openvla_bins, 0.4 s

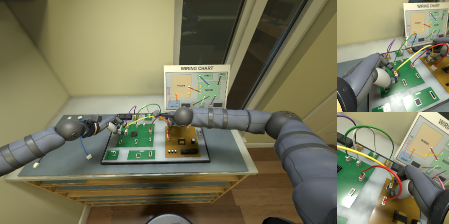R 3 80 681, -21 71 68, 1 -69 72, 4, tips 16 33 125, 16 60 125, 7 44 63, -10 42 56, -22 41 51. L -210 90 616, 59 56 59, 2 71 -70, 5, tips 15 -32 124, 16 -60 126, 6 -44 66, -10 -42 58, -21 -40 53. Base. Camera 626, 0 -70 -71

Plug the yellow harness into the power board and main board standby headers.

127 136 137 119 122 129 0 128 130 127 128 126 127 128 129 128 128 129 128 128 128 128 128 128 128 128 128 128 0 128 128 128 128 128 128 128 128 128 128 128 128 128 128 128 128 128 128
